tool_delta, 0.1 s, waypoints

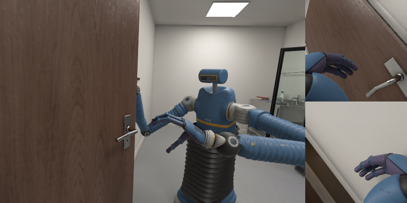R -221 39 1068, 7 -9 -99, -96 -27 -4, 116, tips 15 -27 139, 23 111 142, 6 111 142, -11 111 137. L 48 214 552, -89 42 17, 44 89 12, 116, tips 15 27 139, 23 -111 142, 6 -111 142, -11 -112 137. Camera 1240, 1 15 99, 100 -5 0

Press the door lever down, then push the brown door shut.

R501500500500500500500 L497501518497499508500
